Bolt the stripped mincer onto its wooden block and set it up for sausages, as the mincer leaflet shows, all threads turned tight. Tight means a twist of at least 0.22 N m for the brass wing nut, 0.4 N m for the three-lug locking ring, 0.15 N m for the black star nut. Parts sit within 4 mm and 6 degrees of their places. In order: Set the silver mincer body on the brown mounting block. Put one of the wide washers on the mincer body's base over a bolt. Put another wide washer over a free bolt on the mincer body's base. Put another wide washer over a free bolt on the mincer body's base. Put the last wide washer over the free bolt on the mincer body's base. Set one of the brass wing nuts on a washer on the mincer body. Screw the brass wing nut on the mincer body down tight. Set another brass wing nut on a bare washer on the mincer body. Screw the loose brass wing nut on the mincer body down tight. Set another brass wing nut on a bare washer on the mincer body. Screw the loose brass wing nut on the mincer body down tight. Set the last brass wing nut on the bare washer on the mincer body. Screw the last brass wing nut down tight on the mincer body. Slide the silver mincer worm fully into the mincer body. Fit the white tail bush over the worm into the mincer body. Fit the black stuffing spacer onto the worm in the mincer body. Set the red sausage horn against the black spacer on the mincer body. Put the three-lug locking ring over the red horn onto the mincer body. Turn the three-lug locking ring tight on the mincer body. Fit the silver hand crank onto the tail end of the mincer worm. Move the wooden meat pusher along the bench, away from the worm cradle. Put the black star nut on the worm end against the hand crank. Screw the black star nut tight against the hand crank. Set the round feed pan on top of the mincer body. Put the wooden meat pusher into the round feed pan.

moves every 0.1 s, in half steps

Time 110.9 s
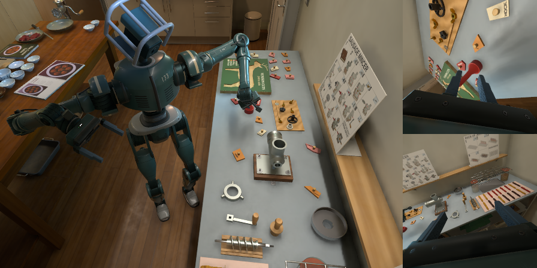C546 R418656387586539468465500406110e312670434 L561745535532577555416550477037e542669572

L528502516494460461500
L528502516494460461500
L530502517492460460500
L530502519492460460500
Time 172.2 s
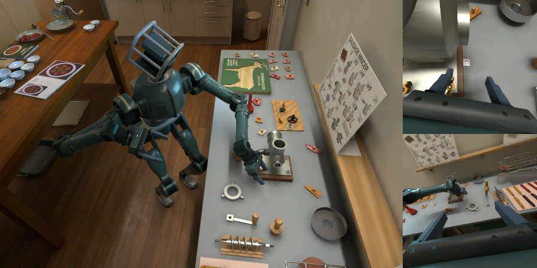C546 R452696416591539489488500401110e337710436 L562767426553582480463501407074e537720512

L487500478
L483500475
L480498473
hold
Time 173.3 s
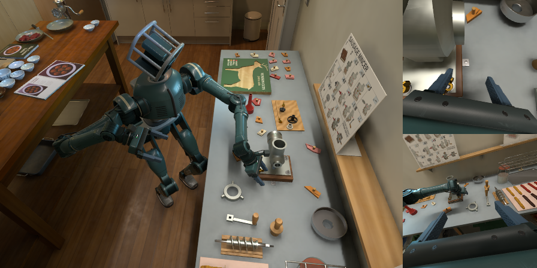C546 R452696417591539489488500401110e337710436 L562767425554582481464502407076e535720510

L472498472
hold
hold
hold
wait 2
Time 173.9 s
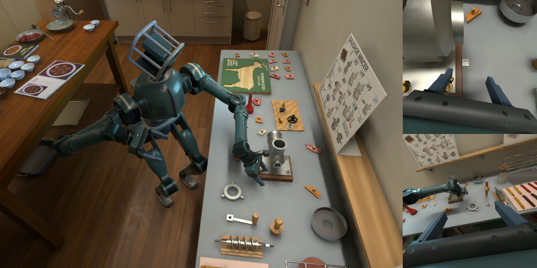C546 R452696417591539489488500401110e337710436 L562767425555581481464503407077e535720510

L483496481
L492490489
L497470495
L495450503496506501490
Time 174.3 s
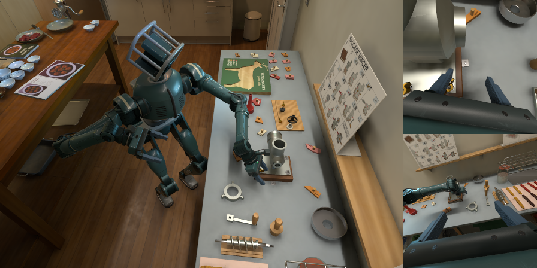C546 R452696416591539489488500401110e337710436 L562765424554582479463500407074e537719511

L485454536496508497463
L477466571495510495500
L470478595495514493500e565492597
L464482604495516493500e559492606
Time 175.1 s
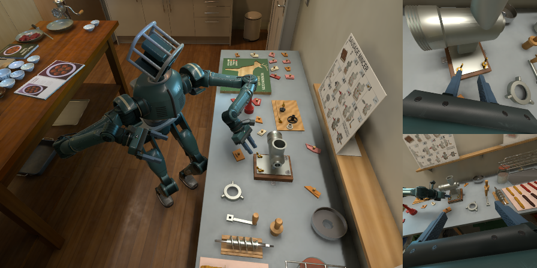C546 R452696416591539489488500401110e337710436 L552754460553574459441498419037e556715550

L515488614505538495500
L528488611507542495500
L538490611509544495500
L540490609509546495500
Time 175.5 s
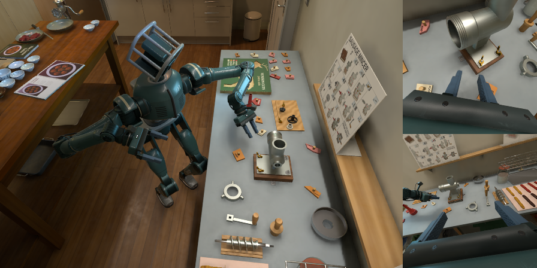C546 R452696416591539490488500401110e337710436 L557751483543574448420504440037e555714584

L545492604505546495500
L552498599503544496500
L565510591498542498500
L577518578494540499500
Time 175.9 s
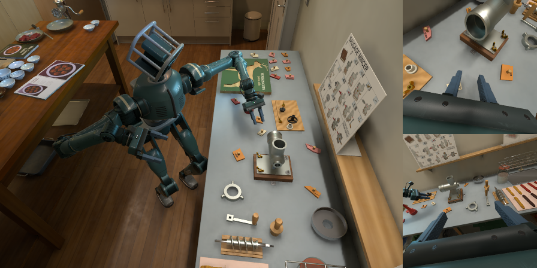C546 R452696416591539490488500401110e337710436 L568751504526574438405507468037e541713613

L583528567490536501500
L586532559487532504500
L589534556487530504500
L589534552485530504500
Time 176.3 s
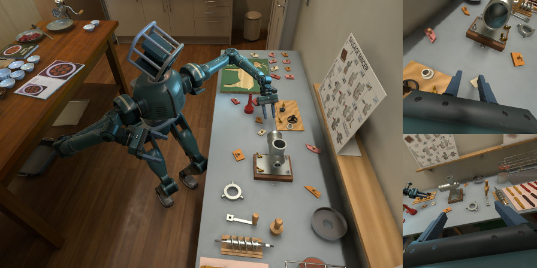C546 R452696416591539489488500401110e337710436 L587757518509569428401503490037e536713617

L584534549485530504500
L572528545488526502500
L557520537490520501500
L543516527492514501500
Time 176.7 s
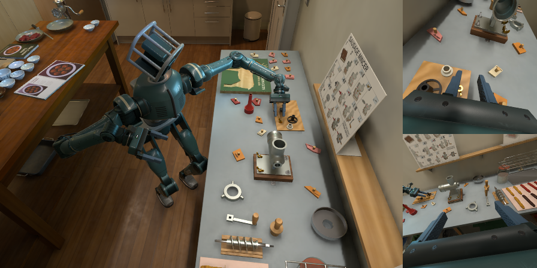C546 R452696416591539489488500401110e337710436 L602763527493562421400500509037e543715609

L526510514496508501500
hold
hold
hold
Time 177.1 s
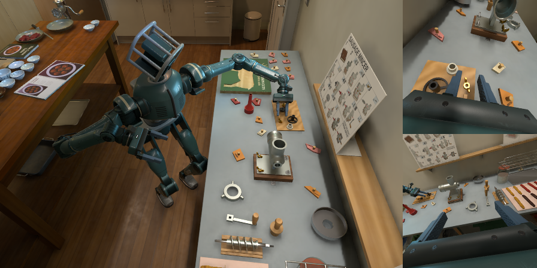C546 R452696416591539489488500401110e337710436 L606764529489560421401499513037e545716606

hold
L500514502
L500530502500498498500
L502542502500496498500
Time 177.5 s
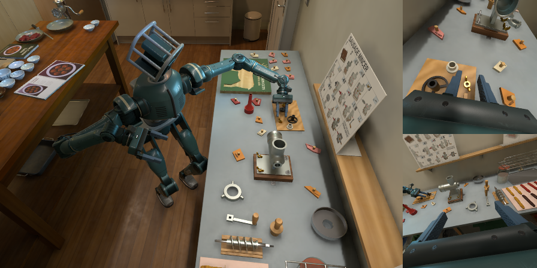C546 R452696416591539489488500401110e337710436 L606767529490560421401500512037e546716606

L502544502500496500500
L500540502
L500532502500498500500
L500516502500498498500
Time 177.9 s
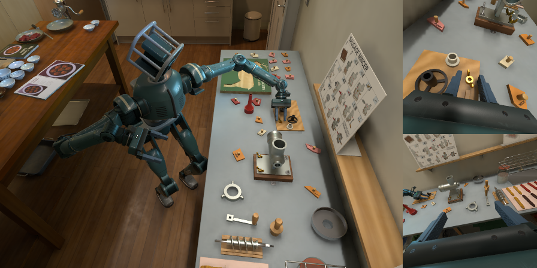C546 R452696416591539489488500401110e337710436 L606776530492560420401500510037e546717604

hold
L500500500
hold
L500500500500500500473
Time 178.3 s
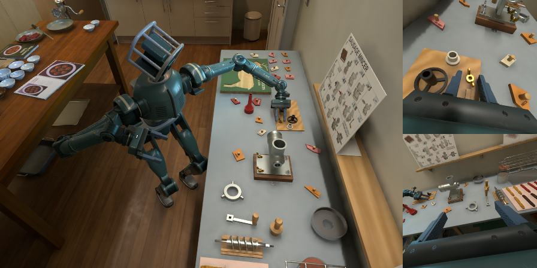C546 R452696416591539489488500401110e337710436 L606776530493560420400501510037e546717605

L500500500
hold
hold
hold
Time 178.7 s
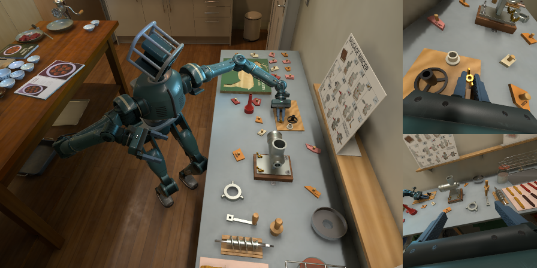C546 R452696416591539489488500401110e337710436 L606776530493560420400501510016e546717605

hold
L500500500500500500493
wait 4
L500482500
L500458500500500498500
L502428498499504492500
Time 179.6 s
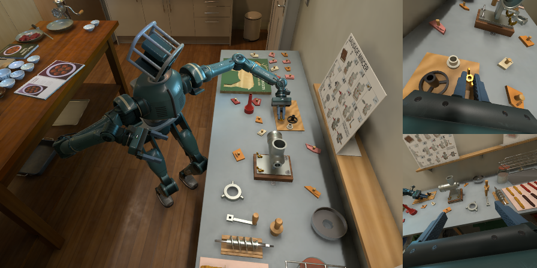C546 R452696416591539489488500401110e337710436 L606771530493560421401502510016e545716606

L505410497498508484500
L509398497496512475500
L507398495495516469500
L507406495496514471500
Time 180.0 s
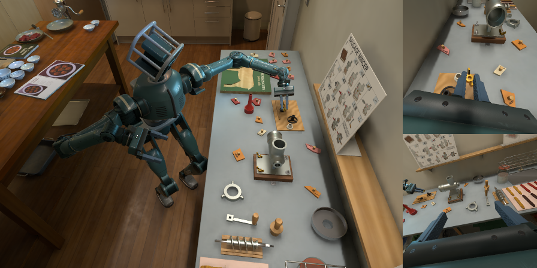C546 R452696416591539489488500401110e337710436 L607749529497559419404521519016e543714609

L507420495496512475500
L507438497497510479500
L505458497498506486500
L503478496
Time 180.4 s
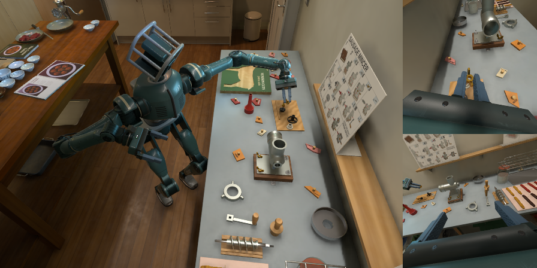C546 R452696416591539489488500401110e337710436 L608737528500558418409534524016e543713610

L500494498498502498500
hold
hold
B501499499
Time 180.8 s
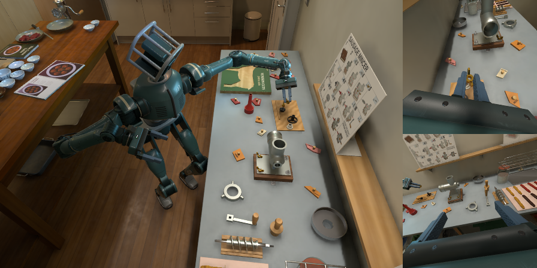C546 R452696416591539489488500401110e337710436 L608737528500557418409534524016e543713610

B506495490
L500500500 B516487473
B526478455
B533472444
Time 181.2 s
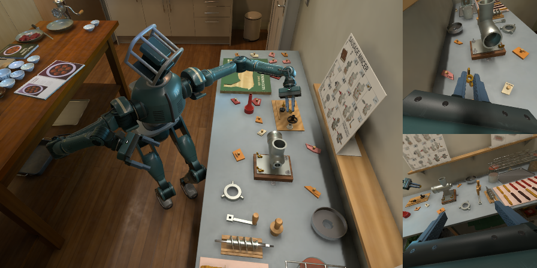C546 R440696404590539481479500402110e330710435 L607737502492557418412534532016e547713594

B535470441
B531473448
B523481462
B511491480
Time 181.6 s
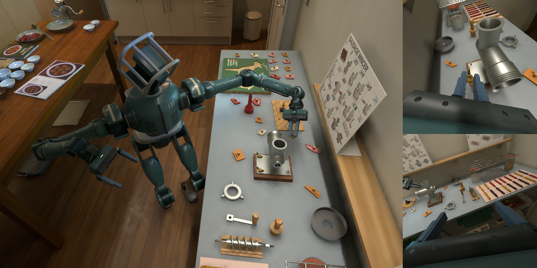C546 R421696388587539469466501406110e315710434 L599737461481558421417534545016e554713557

hold
hold
hold
hold
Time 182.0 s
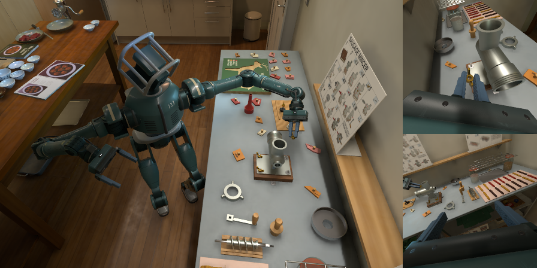C546 R421696388586539469466500406110e314710435 L599737462481557420417534544016e554713556

hold
hold
L502510512499504506500
L502524525500508512500
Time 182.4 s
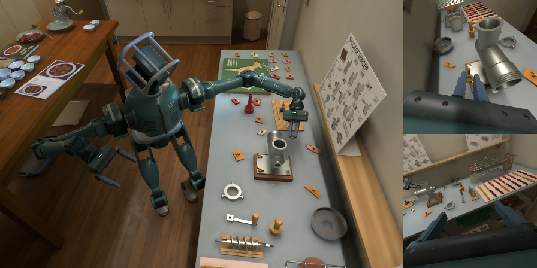C546 R421696388586539469466500406110e314710435 L599739463478557421417532546016e554713556

L504550525501512508500
L504572515504516501500
L501572494513514510500
L497558477521512523500
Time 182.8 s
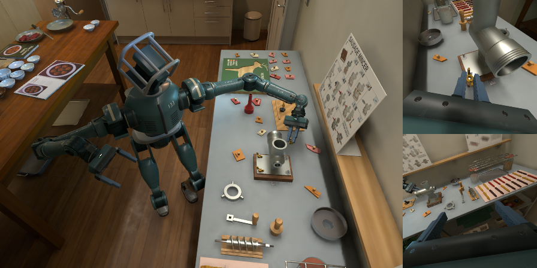C546 R421696388586539469466500406110e314710434 L600752465466559427420523556016e556715550

L494538471522508530500
L492526474518506527500
L494520483513504520500
L496518489508502513500
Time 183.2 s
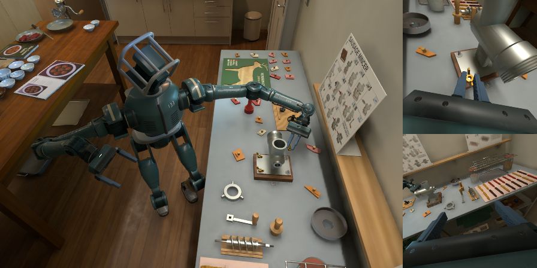C546 R421696388586539469466500406110e314710434 L598758460452560436420502561016e559718533

L497512493
hold
hold
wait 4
L502500502
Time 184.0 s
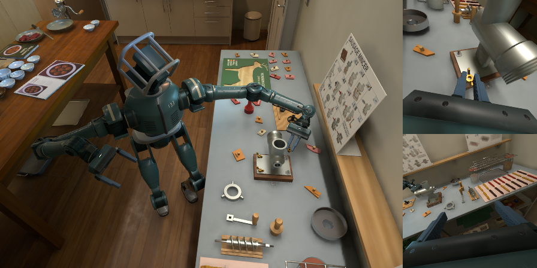C546 R421696388586539469466500406110e314710434 L598759459452560436420500561016e559719531

hold
hold
hold
L490504486502500500500
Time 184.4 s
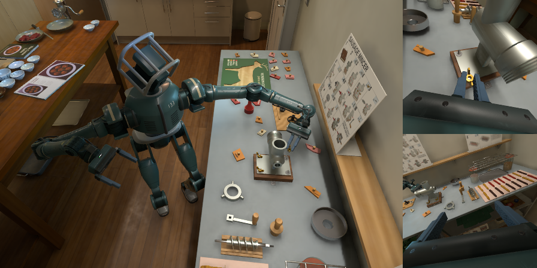C546 R421696388586539469466500406110e314710434 L598759459452560436420500560016e559719531

L479510475
L479518475
L488522484
L495522493
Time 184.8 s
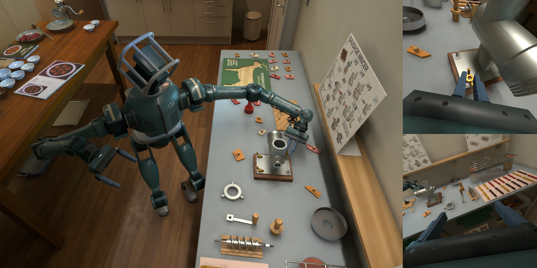C546 R421696388586539469466500406110e314710434 L595763455452560437420500561016e559719532

L498518498
L500510500
hold
hold
hold
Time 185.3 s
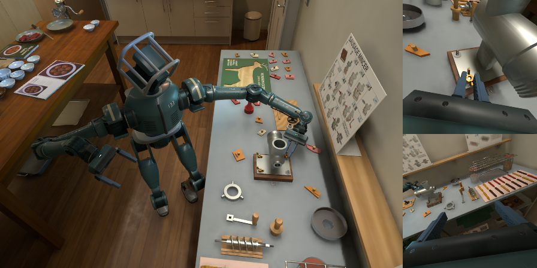C546 R421696388586539469466500406110e314710434 L594765455452560437420500561016e559720531

L500508502
L500516502
L500514500
hold
